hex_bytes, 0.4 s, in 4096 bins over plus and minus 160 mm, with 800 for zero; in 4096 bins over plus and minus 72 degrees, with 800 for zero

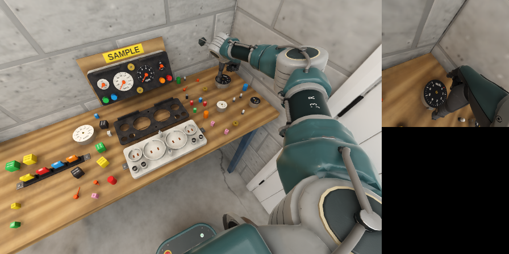R 170 535 690, 2 100 0, 66 -1 75, 67, tips 15 -9 124, 15 102 125, 6 44 75, -10 40 66, -22 39 60. Base. Camera 597, 0 82 57, 100 0 0

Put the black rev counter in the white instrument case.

81C7F481E8008008004C3800800800800800800800800800800800800800800800800800800
